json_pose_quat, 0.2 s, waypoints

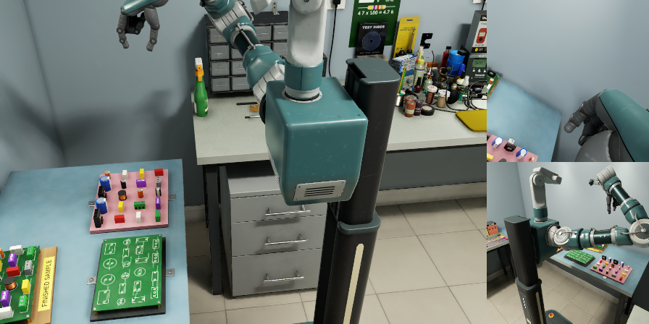R 384 -265 474, 13 -1 -99, 99 -11 13, 24, tips 15 20 125, 15 75 126, 6 43 74, -9 40 66, -21 39 60. Base. Camera 295 856 885, -12 -82 -56, -99 14 0
{"arm": {"position": [0.384, -0.265, 0.474], "rotation": [0.046, 0.742, 0.667, 0.043], "gripper": 0.024, "thumb": [0.015, 0.020, 0.125], "index": [0.015, 0.075, 0.126], "middle": [0.006, 0.043, 0.074], "ring": [-0.009, 0.040, 0.066], "little": [-0.021, 0.039, 0.060]}, "base": [0.000, 0.000, 0.000]}

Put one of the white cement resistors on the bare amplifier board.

{"arm": {"position": [0.392, -0.275, 0.466], "rotation": [0.046, 0.781, 0.622, 0.035], "gripper": 0.020, "thumb": [0.015, 0.023, 0.124], "index": [0.015, 0.070, 0.125]}}
